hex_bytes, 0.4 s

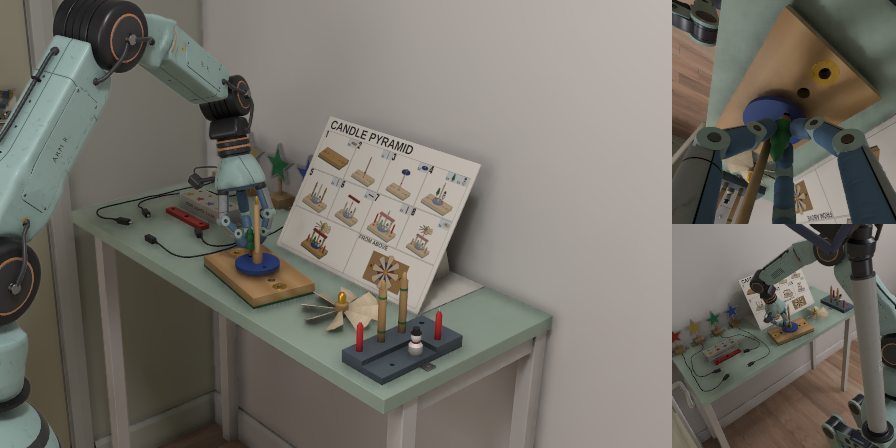R -141 653 1531, 19 94 -27, 77 3 64, 15, tips 0 -17 147, 13 8 147, -13 8 146. Base. Camera 724, 1 38 93, 100 -2 0

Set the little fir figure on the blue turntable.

83880885081377D7FFFF6800800800800800800800800800800800800
